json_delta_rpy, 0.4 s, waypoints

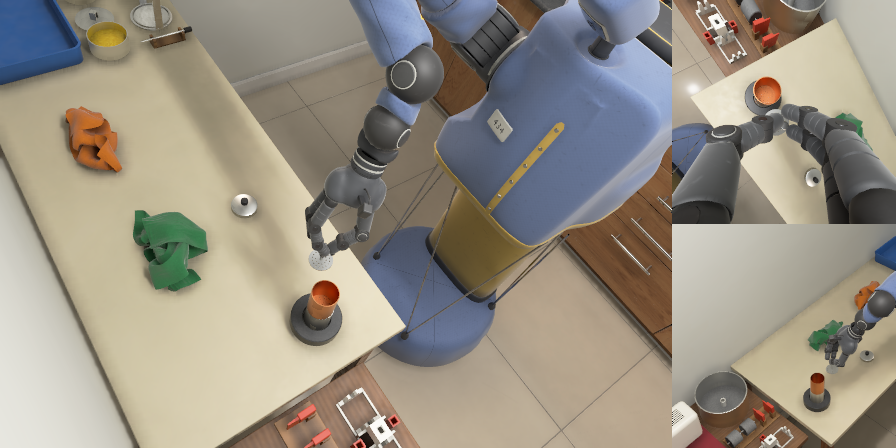R 651 -14 249, 39 16 -91, 77 -60 22, 0, tips 0 -12 176, 15 6 176, -15 14 178. Base. Camera 1045 312 1113, -42 -34 -84, -81 57 17

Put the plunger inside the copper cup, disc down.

{"arm": {"position": {"x": 5.0, "y": 33.2, "z": 0.0}, "rotation": {"roll": 0.6, "pitch": -0.4, "yaw": 1.0}, "thumb": {"thumb_x": 0.0, "thumb_y": 4.1, "thumb_z": -2.0}, "index": {"index_x": 0.0, "index_y": 0.2, "index_z": -0.3}, "middle": {"middle_x": 0.0, "middle_y": -4.8, "middle_z": -1.8}}, "base": {"forward": -0.5, "left": 0.0, "turn_left": 0.0}}
